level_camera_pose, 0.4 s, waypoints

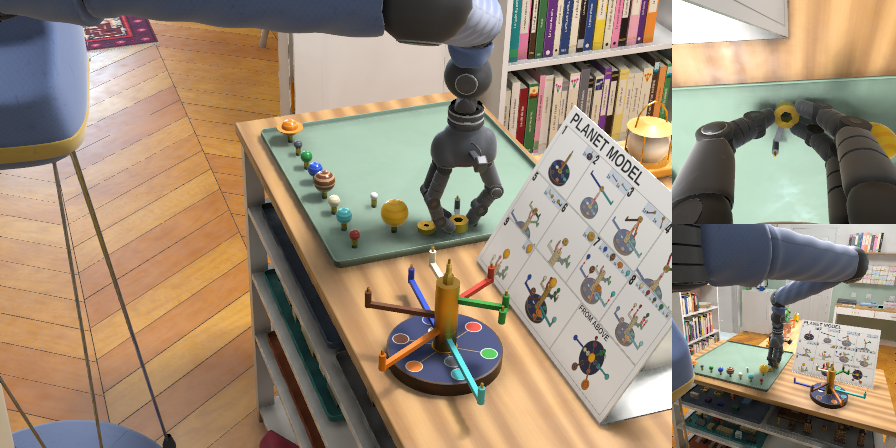R 206 1015 1636, 0 100 -1, -98 0 -19, 20, tips 0 -22 176, 15 23 178, -15 19 177. Base. Camera 1047, 0 53 85, 100 1 0
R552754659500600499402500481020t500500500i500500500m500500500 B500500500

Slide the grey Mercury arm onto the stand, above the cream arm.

R551748659500600499402500481006t500519493i500482494m500488496
